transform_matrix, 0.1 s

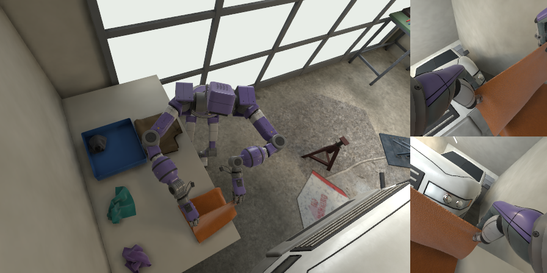R 743 -118 181, 41 28 -87, 79 37 49, 0, tips 14 36 126, 19 49 125, 2 50 127, -13 47 122. L 638 104 180, 49 0 -87, -86 -17 -49, 0, tips 13 -43 122, 20 -56 125, 4 -56 125, -13 -51 122. Base. Camera 906 -272 1469, -46 16 -87, 6 99 15
right matrix: -0.457 0.791 0.407 0.743 0.887 0.369 0.278 -0.118 0.070 0.488 -0.870 0.181; gripper: 0.000; thumb: 0.014 0.036 0.126; index: 0.019 0.049 0.125; middle: 0.002 0.050 0.127; ring: -0.013 0.047 0.122
left matrix: 0.152 -0.857 0.492 0.638 -0.985 -0.172 0.005 0.104 0.081 -0.486 -0.870 0.180; gripper: 0.000; thumb: 0.013 -0.043 0.122; index: 0.020 -0.056 0.125; middle: 0.004 -0.056 0.125; ring: -0.013 -0.051 0.122
base: 0.000 0.000 0.000

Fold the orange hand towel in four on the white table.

right matrix: -0.458 0.781 0.424 0.724 0.885 0.360 0.294 -0.128 0.077 0.510 -0.857 0.160; thumb: 0.018 0.068 0.112; index: 0.019 0.033 0.119; middle: 0.005 0.039 0.121
left matrix: 0.150 -0.845 0.513 0.619 -0.986 -0.167 0.014 0.095 0.074 -0.508 -0.858 0.160; thumb: 0.018 -0.061 0.114; index: 0.020 -0.042 0.119; middle: 0.004 -0.050 0.122
